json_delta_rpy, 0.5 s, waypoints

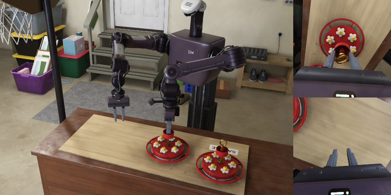R 594 -82 105, 13 16 -98, 77 -64 0, 28. L 538 204 147, 0 0 -100, -80 -60 0, 40. Base. Camera 1530 945 954, -66 -59 -46, -67 74 1

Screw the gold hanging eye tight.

{"right": {"position": {"x": 0.8, "y": -0.2, "z": 0.2}, "rotation": {"roll": -0.1, "pitch": -0.2, "yaw": -0.1}}, "left": {"position": {"x": 0.5, "y": 0.0, "z": 0.3}, "rotation": {"roll": 0.0, "pitch": -0.2, "yaw": 60.5}}, "base": {"forward": -0.1, "left": 0.2, "turn_left": 0.0}}
